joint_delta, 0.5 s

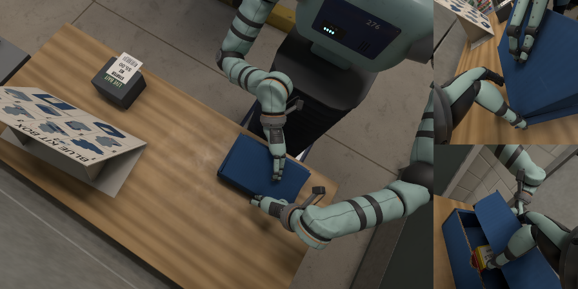R joints 31 12 -33 124 42 -96 48, 441 14 970, 26 19 -94, 77 55 33, 81, tips 11 -8 104, 17 93 103, 3 90 105. L joints 68 33 -50 69 117 -92 1, 531 68 929, -28 8 -96, -30 94 17, 81, tips 12 14 102, 16 -83 106, 3 -82 105. Torso joints 271. Base. Camera 704 -40 1732, -27 -13 -95, -54 84 4

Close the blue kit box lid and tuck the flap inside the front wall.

R558512502459593436529489t500505501i502492503m499500500 L493501502505498505493488t500493502i502501500m500500500 B500500500
